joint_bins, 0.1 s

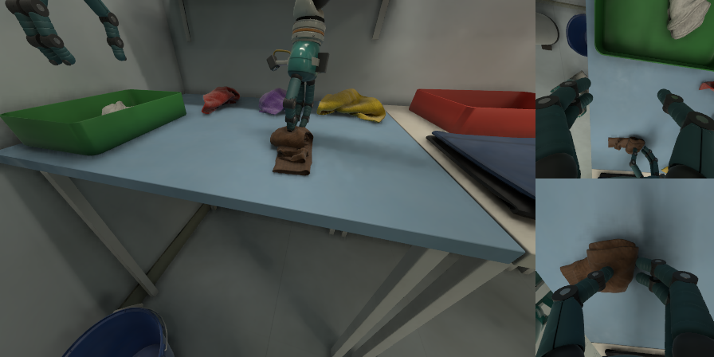R joints 115 64 -108 85 -61 66 -98, 539 -226 43, -14 14 -98, 65 -73 -20, 30, tips 0 -24 145, 12 23 146, -12 23 146. L joints 112 40 -66 56 -92 99 10, 640 125 176, 1 0 -100, 87 -50 0, 90, tips 0 54 145, 12 -53 147, -12 -53 147. Torso joints 411. Base. Head -20 35. Camera 182 -30 176, 77 -28 -58, -34 -94 0

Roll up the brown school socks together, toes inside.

129 127 124 127 130 125 127 60 128 128 128 128 128 128 128 128 128 128 128 128 128 128 128 128 182 128 128 128 128 128 128 128 128 128 128 128 128 128 128 128
